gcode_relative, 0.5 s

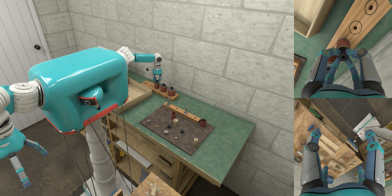R 298 -379 455, 1 -9 -100, 2 100 -9, 126, tips 0 -73 123, 72 0 123, 0 72 123, -72 0 123. L -90 739 105, 0 1 -100, -98 19 0, 19, tips 0 18 123, 17 0 123, 0 -14 123, -16 0 123. Base. Camera 775 -360 901, -55 61 -58, 75 66 -1

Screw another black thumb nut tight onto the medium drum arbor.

T2 G91 G1 X-0.9 Y-1.8 Z0.4 A0.3 B0.3 C-56.5 S3.6
T2 M100 (thumb) 0.0 -1.0 -0.6
T2 M100 (index) -1.9 0.0 -0.9
T2 M100 (middle) 0.0 1.8 -1.4
T2 M100 (ring) 1.8 0.0 -0.9
